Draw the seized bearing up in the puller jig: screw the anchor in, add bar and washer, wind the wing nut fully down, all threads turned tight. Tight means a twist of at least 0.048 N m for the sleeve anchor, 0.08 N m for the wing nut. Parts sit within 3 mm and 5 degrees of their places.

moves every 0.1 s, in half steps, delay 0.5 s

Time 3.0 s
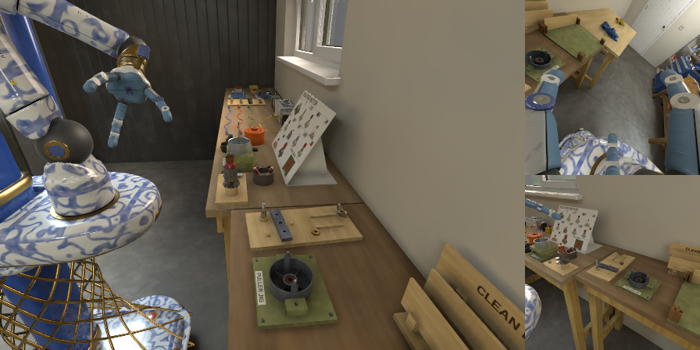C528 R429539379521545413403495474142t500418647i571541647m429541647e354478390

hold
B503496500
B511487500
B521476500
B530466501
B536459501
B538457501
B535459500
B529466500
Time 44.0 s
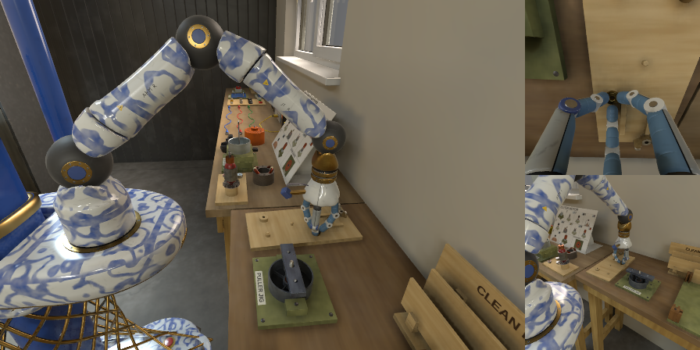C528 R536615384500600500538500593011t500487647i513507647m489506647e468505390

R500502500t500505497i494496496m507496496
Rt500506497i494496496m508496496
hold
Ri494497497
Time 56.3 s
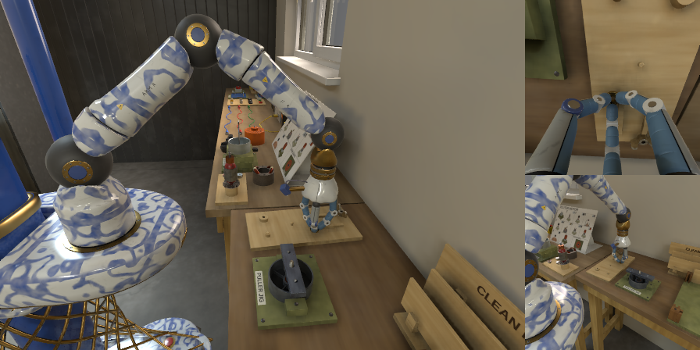C528 R535613385499600498537502593009t500489646i513507646m489506647e467503391

R498466500
R495442491500504500500
R490426479500508500500e469466491
R477428453502514500500e464460482
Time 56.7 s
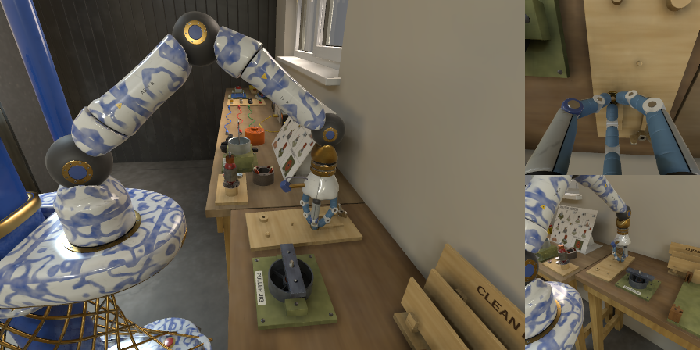C528 R535612385499600498537502593009t500489646i513507646m489506647e466503391

R464442428502522500500
R458462409500526500500
R454480404500528500500
R452494402502528500500
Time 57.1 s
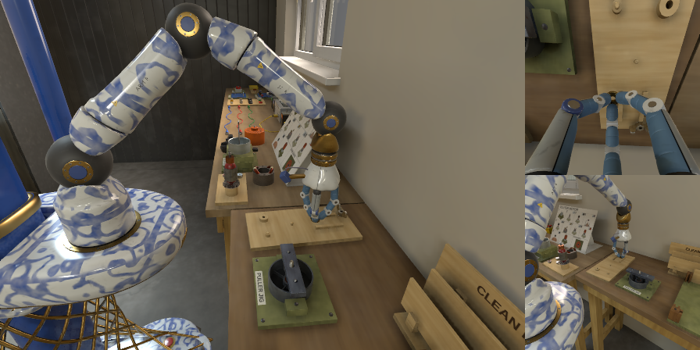C528 R534601383500600498540502592009t500489646i513507646m489506647e462498389

R452502400502528500500
R456508407500522502500
R463510417500518502500
R472516441500512500500
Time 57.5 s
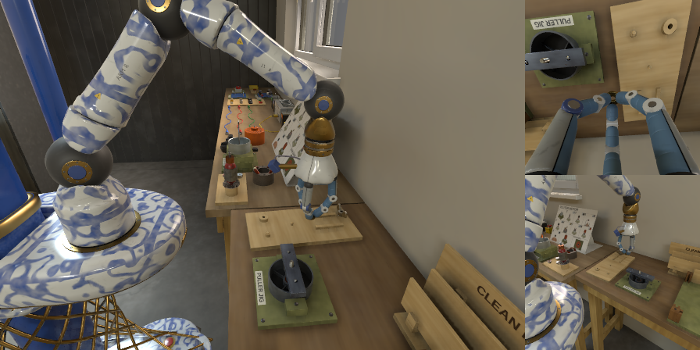C528 R526592365500600499555501583009t500489646i513507646m489506647e454490382

R484518464
R494514485
hold
R500500500
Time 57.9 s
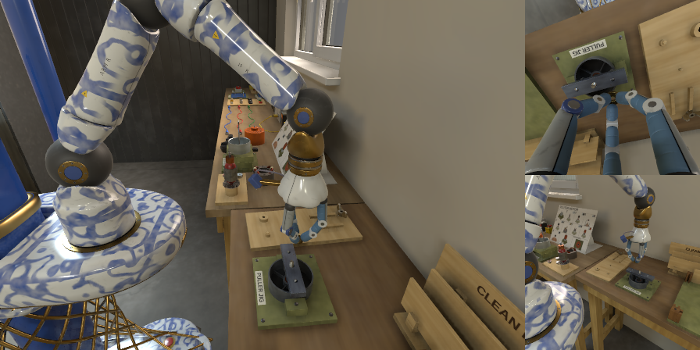C528 R516593346500600500569500573009t500489646i513507646m489506647e452487375

hold
hold
R502504502
R504508502
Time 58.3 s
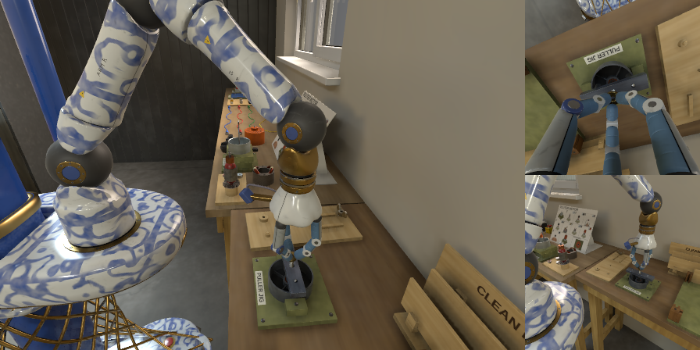C528 R514596341500600500570500571009t500489646i513507646m489506647e452487373

R504510502
R502508500
R500508500
R498510500
R500512500
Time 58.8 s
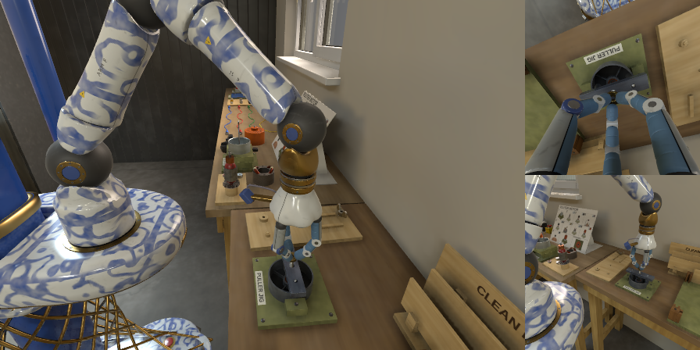C528 R514596341500600500570500571009t500489646i513507646m489506647e453487373

R500510500e507506507
R500510500
R500508500
R500506500
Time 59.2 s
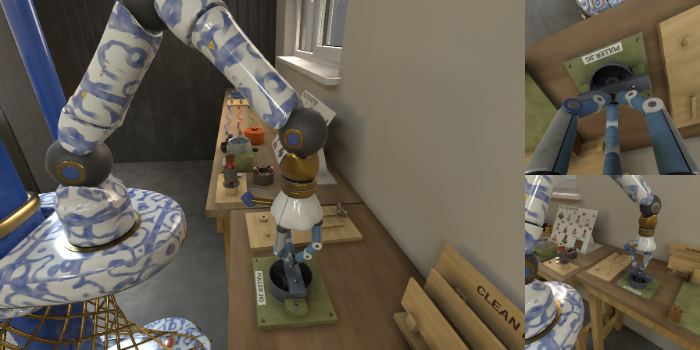C528 R514598341500600500570500571009t500489646i513507646m489506647e454488373

R500504500
hold
hold
hold
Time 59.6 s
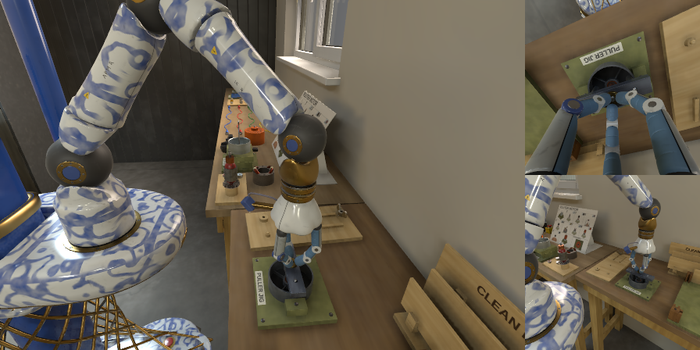C528 R514601341500600500570500571009t500489646i513507646m489506647e456489374

Rt500503498i494497497m506497497
R500494500t500496500i500501499m499501499
R498478500t500488500i507505500m491506500
R501462506t500486500i510506500m488507500
R519460532500496496500
R539468565503490490500t500495500
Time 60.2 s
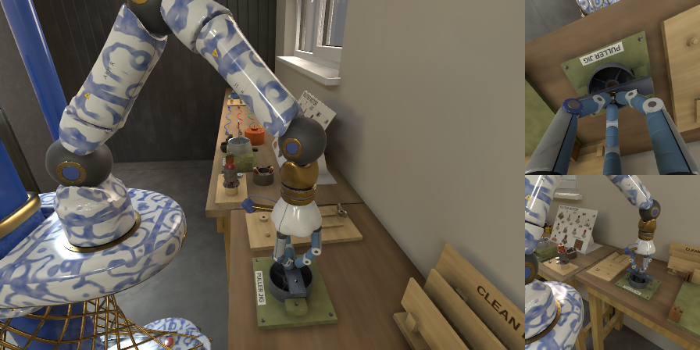C528 R514601341500600500570500571009t500489646i513507646m489506647e456489374

R553480586504484484500
R556488595504482480500m499501500
R558494597503478476500
R558496599503476474500
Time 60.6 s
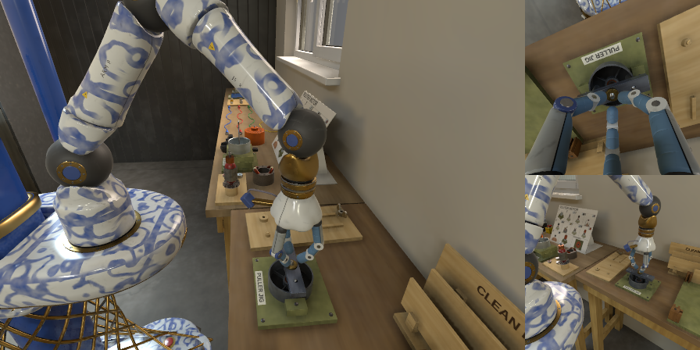C528 R515596343501600500570499571029t500477646i519511646m481511646e453487374

R558500599503476474500e499504526
R558502599501476472500e503508528
R558506599499476472500e507512527
R558510599499478474500e515518528
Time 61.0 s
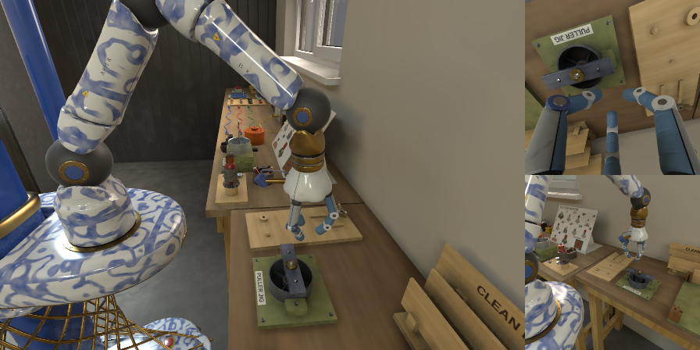C528 R527592361512599503561490579036t500474646i522513646m478513646e451487379

R556518595501482476500e523524531
R553528586500484480500
R538538560498488484500
R521542532499492488500
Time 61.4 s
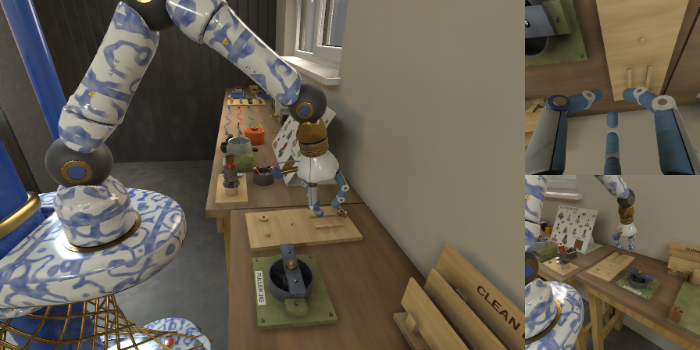C528 R540592382530595507543480588036t500474646i522513646m477513646e452488384

R509528513
hold
hold
hold
